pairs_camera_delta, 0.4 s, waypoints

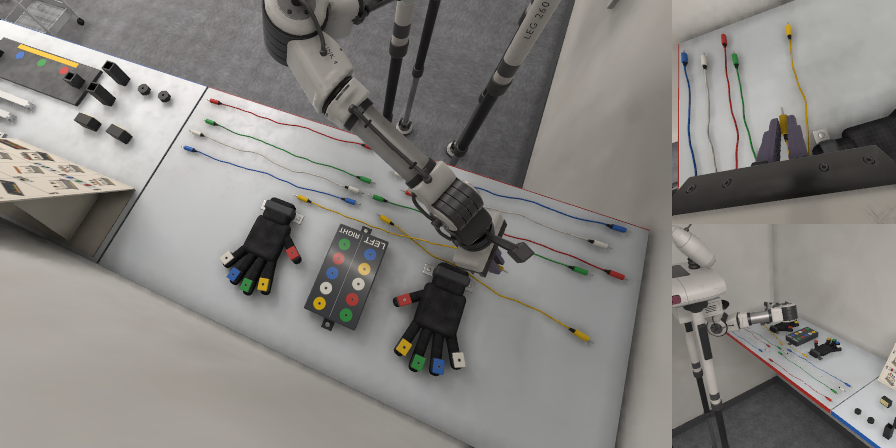R 321 81 610, 61 50 61, -47 85 -22, 11. Base. Camera 1534, -7 -29 -95

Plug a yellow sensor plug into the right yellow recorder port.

position x=-3 y=-14 z=-56 rotation rx=+4.2 ry=-15.2 rz=-8.4 grip=-10
